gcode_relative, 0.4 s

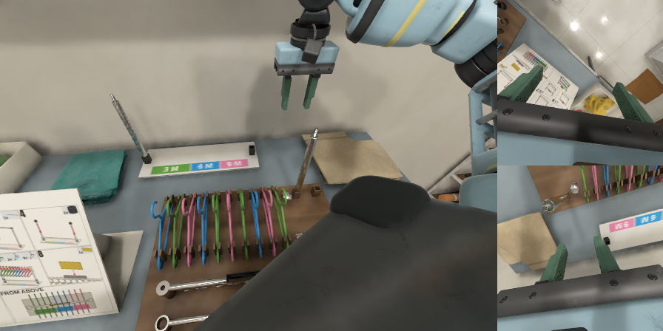R 450 -388 311, 0 -1 -100, 54 84 -1, 42. L 314 442 462, 0 0 -100, 0 100 0, 110. Base. Head -37 47. Camera 188 -49 538, 54 -41 -73, -61 -80 0

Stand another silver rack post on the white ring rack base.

M100 (base) -10.8 -17.2 -0.6
